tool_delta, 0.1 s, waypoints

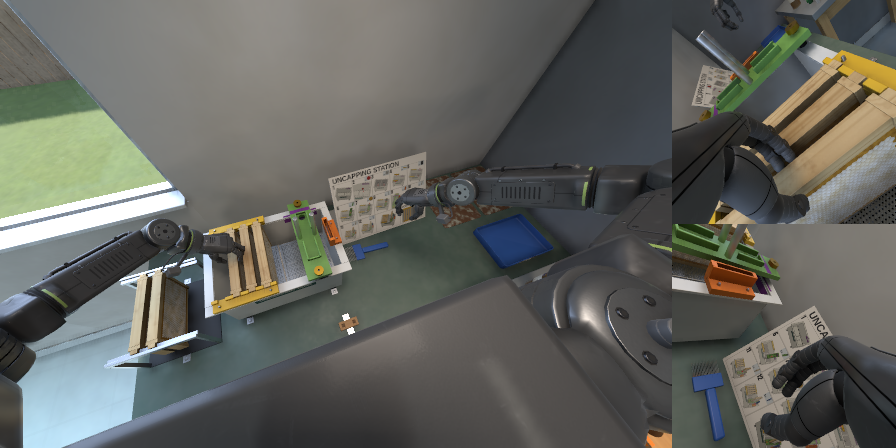R 218 568 398, 0 100 0, -81 0 58, 24, tips 13 21 104, 20 57 105, 5 57 105, -9 34 56, -18 33 50. L -313 626 276, 1 100 0, -94 1 -34, 30, tips 12 -16 104, 20 -60 105, 5 -59 104, -9 -36 47, -18 -35 43. Base. Head -19 57. Camera 864, 0 84 54, 100 0 0

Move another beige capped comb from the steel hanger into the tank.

R500500500500500499501t500500500i500500500m500499500r500500499l500500500 L501499451500500501502t500500500i500499500m500498501r500502504l500501503 B501500500 E504500
